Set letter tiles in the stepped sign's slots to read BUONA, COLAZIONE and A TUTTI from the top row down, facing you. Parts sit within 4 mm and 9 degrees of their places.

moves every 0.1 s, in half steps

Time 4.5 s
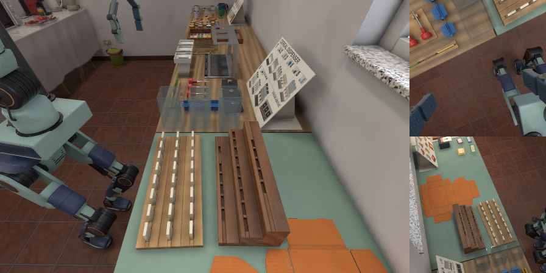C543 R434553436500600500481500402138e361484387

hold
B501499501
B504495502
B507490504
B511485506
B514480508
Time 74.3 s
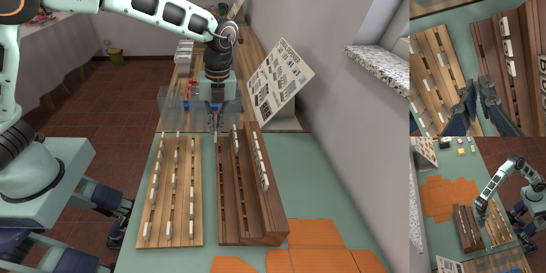C543 R512603362499600500600501502006e440503322

R577538447500502498500
R571548461
R553546479500502498500
R533538491
R514520499
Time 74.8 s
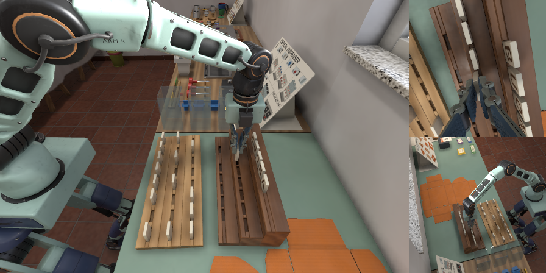C543 R528614353499600500600501500006e452514320

R504506501
hold
hold
hold
R498504502
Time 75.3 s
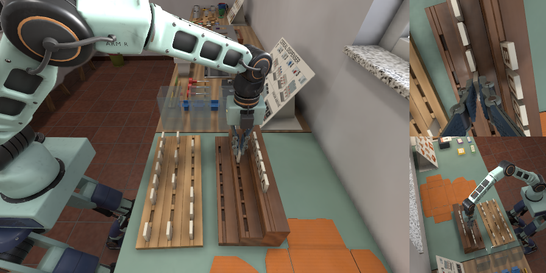C543 R528615353500600500600500500006e452515320

R498508502
R500510500
R500512500
R500512500
R500512500
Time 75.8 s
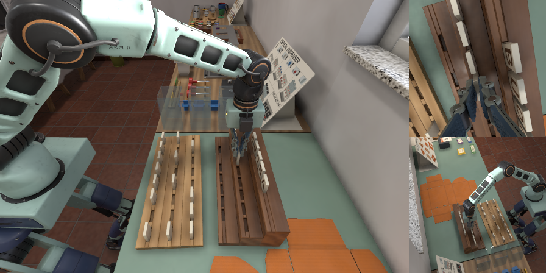C543 R528618353500600500600500500006e453516320

R500512500
R500512500
R500508500
hold
hold
R500502500500500500515
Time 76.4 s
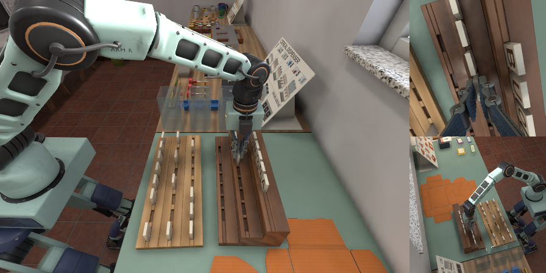C543 R528620353500600500600500500006e454516320

hold
hold
hold
R500494500
R500474500
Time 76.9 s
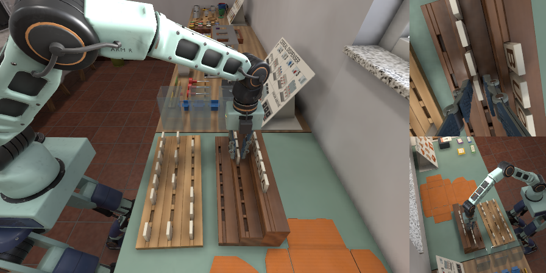C543 R528619353500600500600500500022e454516320

R495452497
R485432487
R468426472
R446442454
R426468440498498502500
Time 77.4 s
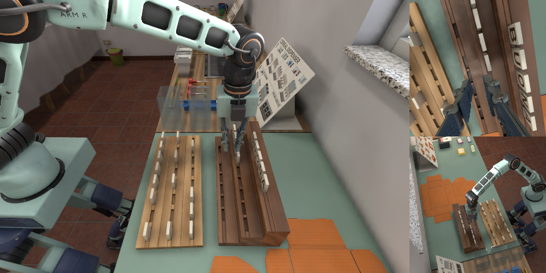C543 R519603346501600500600499500022e443506316

R420492431
R418508429500498502500
R418518429500498502500
R418524431
R420528431498498502500
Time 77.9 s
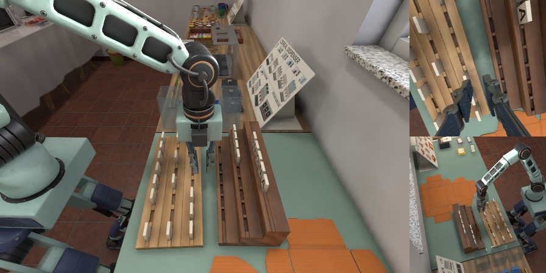C543 R497607327500600500600500502022e424493310

R420528431
R423528432
R421530433500498502500
R421532433
R423532432
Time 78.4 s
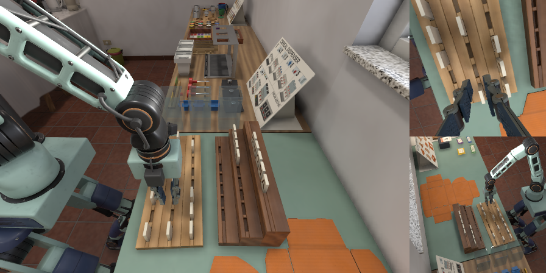C543 R476615308500600501600500504022e410488309

R427530435498498500500
R435528444
R451524459
R470520474
R485512489
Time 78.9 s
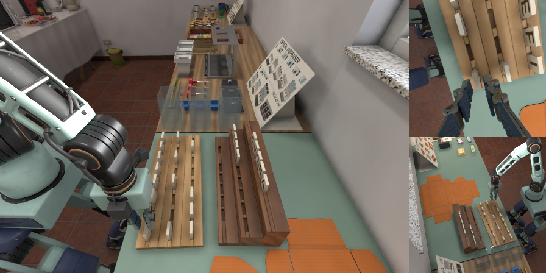C543 R462621297500600500600500504022e404486309

hold
hold
hold
R500520500
R500540500500498500500
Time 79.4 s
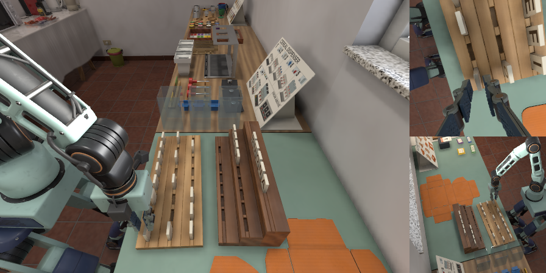C543 R462624297500600500600500505022e405487308

R500544500
R500534500500500500500
R500520500
hold
hold
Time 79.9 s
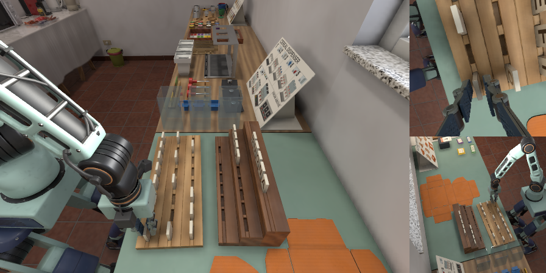C543 R462631297500600500600500505022e411489303

hold
R500500500500500500478
hold
hold
hold
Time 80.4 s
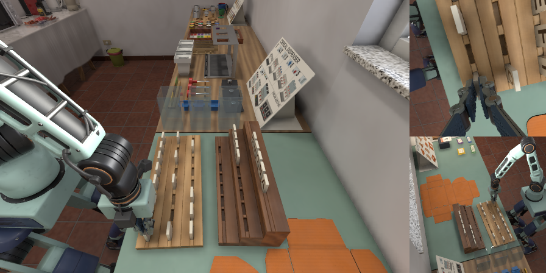C543 R462631297500600500600500505007e411489303

hold
hold
R500496500
R500480500
R503462504
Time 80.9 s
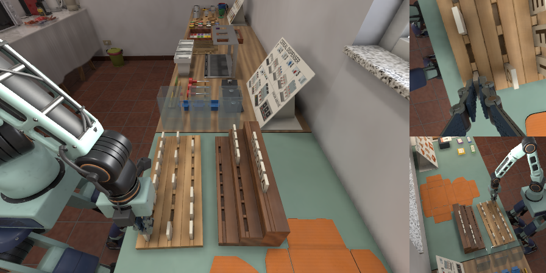C543 R462629297500600500600500505007e409489304

R513444514
R530436524
R549442541
R565452556500502500500
R572464563
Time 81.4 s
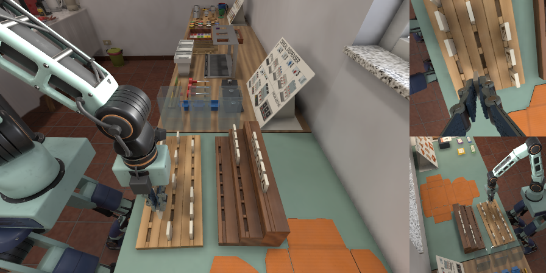C543 R474613307500600499600500504007e405487311

R576470562502502500500
R578476561
R578480561502502500500e554522487
R581484563
R582488562500502498500
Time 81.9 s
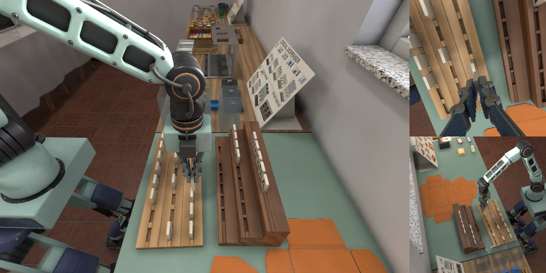C543 R495607324499600500600501503007e420492308

R582492561500502498500
R584496558
R585504554502502498500
R584512552
R581522544502502498500
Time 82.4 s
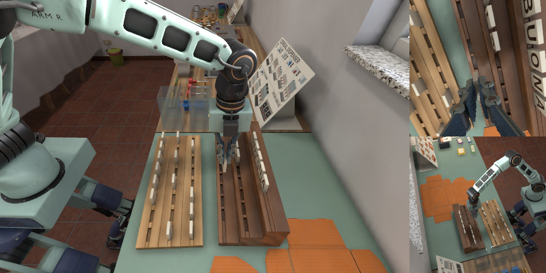C543 R516607338499600500600501501007e440503312

R572530532
R553532518500502498500
R532530506
R515518501
hold
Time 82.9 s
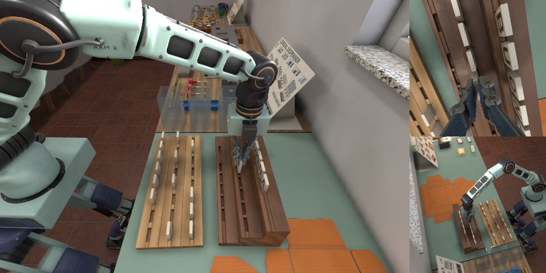C543 R528615343500600500600500500007e451514315

hold
hold
R500500500
R500502500
R502506500
R502510498
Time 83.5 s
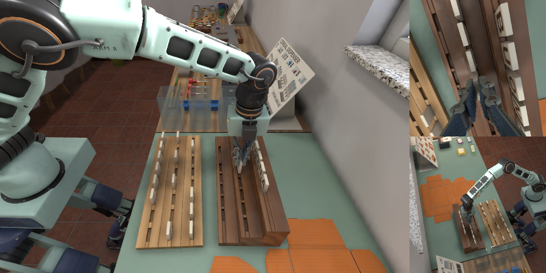C543 R528615343500600500600500500007e451514315

R500510498
R500512498
R500512500
R500512500
R500510500
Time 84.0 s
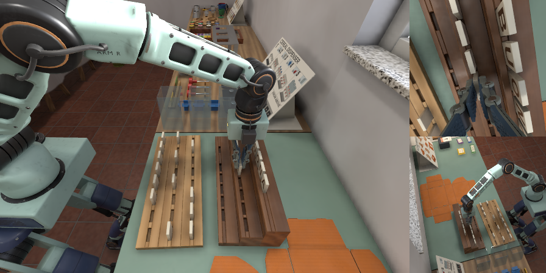C543 R528619342500600500600500500007e452515315

R500510500
hold
R500502500
hold
hold
R500502500500500500515
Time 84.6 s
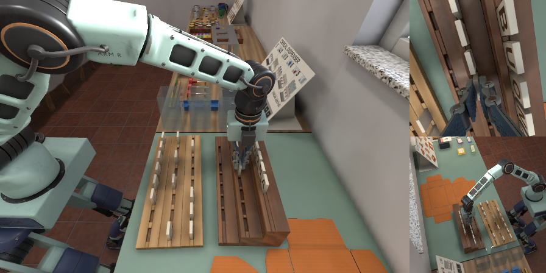C543 R528619342500600500600500500007e452515315

hold
hold
hold
R500492500
R500474500
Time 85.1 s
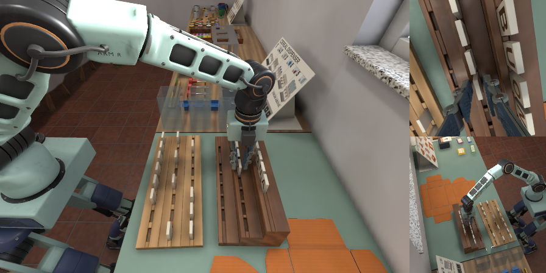C543 R528619342500600500600500500022e452515315

R493452506
R479436517
R460440535
R440460553500498500500
R425486563
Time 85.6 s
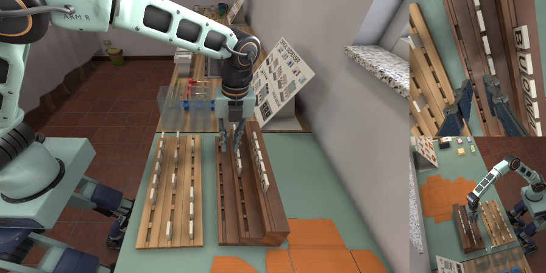C543 R518606351501600500600499501022e443506317

R422506565500498502500
R420516568
R424522565500498502500
R422524565
R425526563500498500500
